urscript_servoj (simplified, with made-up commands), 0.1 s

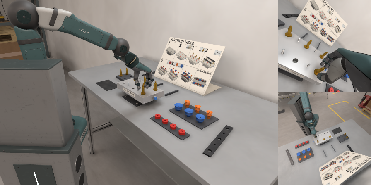R joints 63 -11 130 25 0, 262 -361 119, 0 0 -100, 46 -89 0, 24, tips 15 27 124, 24 66 125, 7 66 125. Torso joints 480. Base. Camera -639 -385 511, 90 4 -43, 4 -100 -1
servoj([1.0974, -0.1939, 2.2608, 0.4320, -0.0007])
rq_move(191)
set_thumb([0.015, 0.027, 0.124])
set_index([0.024, 0.066, 0.125])
set_middle([0.007, 0.066, 0.125])
set_torso([0.480])
set_base([0.000, 0.000, 0.0000])

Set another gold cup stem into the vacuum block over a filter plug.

servoj([1.0949, -0.2168, 2.2156, 0.5012, 0.0013])
set_index([0.024, 0.067, 0.126])
